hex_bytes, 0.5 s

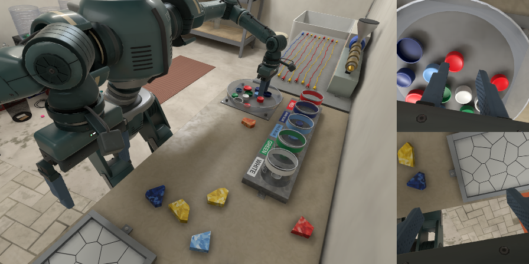R -148 329 266, 0 100 0, -52 0 -85, 110. L 324 517 929, 0 100 -1, -59 -1 -80, 36. Base. Camera 585, 5 64 77, 100 -7 0

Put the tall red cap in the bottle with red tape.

8008008008008008000007D078E87780C7F2811AB7800800800
